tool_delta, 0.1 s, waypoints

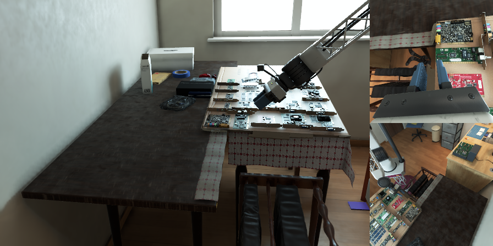R 268 465 1260, -74 67 6, 6 -2 100, 24. Camera 595, -2 39 92, 100 4 0

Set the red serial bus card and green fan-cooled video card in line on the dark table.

R475540505491499511500
